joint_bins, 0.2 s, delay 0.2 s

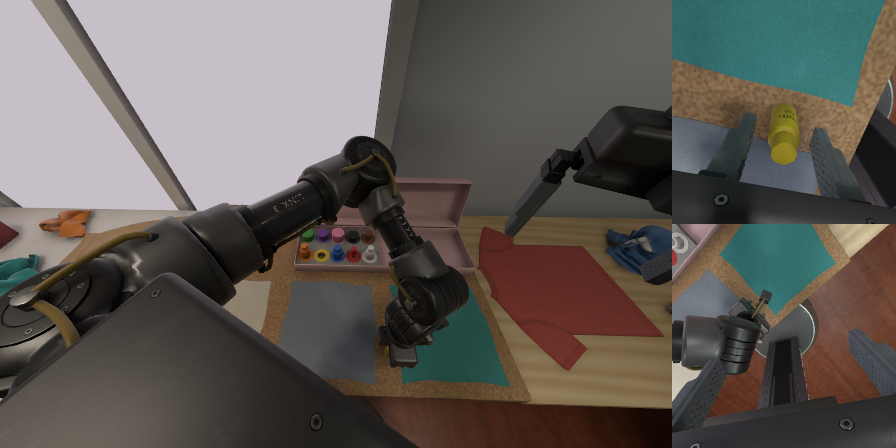R joints 161 14 -123 117 -44 55 -164, 371 -109 1280, 0 0 -100, 0 -100 0, 110. L joints 88 -9 -117 115 -66 -13 150, 322 -3 846, 0 0 -100, -88 -48 0, 49. Torso joints 769. Base. Head 30 47. Camera 119 40 1464, 59 34 -73, 50 -87 0

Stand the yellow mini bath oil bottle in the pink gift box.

128 129 128 128 128 128 128 255 128 127 128 127 128 128 128 97 128 128 128 128 128 128
